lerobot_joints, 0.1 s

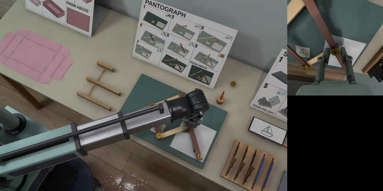R joints -46 90 135 135 0 -90 118, 554 529 70, 0 0 -100, 95 31 0, 33. Torso joints 605. Base. Camera 617 131 1239, -23 33 -92, 87 48 -5
{"j1.pos": -46.4, "j2.pos": 90.2, "j3.pos": 135.5, "j4.pos": 135.5, "j5.pos": -0.1, "j6.pos": -90.2, "j7.pos": 118.3, "grip.pos": 34, "t1.pos": 605.0, "forward.pos": 0.0, "left.pos": 0.0, "turn_left.pos": 0.0}

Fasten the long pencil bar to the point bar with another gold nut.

{"j1.pos": -46.4, "j2.pos": 90.2, "j3.pos": 135.3, "j4.pos": 135.3, "j5.pos": -0.1, "j6.pos": -90.2, "j7.pos": 78.3, "grip.pos": 40, "t1.pos": 605.0, "forward.pos": -0.3, "left.pos": 0.0, "turn_left.pos": 0.0}
